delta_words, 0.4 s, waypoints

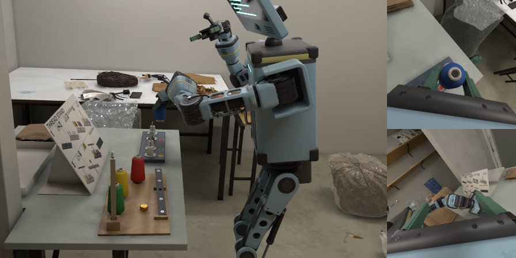R 50 214 1987, -52 13 -84, -75 41 53, 110. L -135 551 1862, -47 75 46, 70 0 71, 49. Base. Camera 724, 2 33 94, 100 -5 0

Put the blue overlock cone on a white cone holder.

R away 1 L left 39 down 12 away 39 tipright 1 close 10 B500500500
